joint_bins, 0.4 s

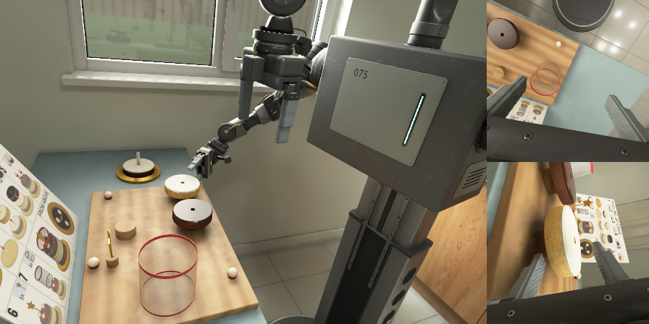R joints -41 48 18 81 -30 53 112, 302 -519 77, 79 58 -17, 14 10 99, 66. L joints 149 -9 -119 106 -33 46 -146, 383 -53 449, 0 0 -100, 0 100 0, 110. Torso joints 833. Base. Camera 695 352 615, -52 -74 -43, -84 52 12

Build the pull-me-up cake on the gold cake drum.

133 126 127 132 128 121 130 154 128 128 128 128 128 128 128 255 128 128 128 128
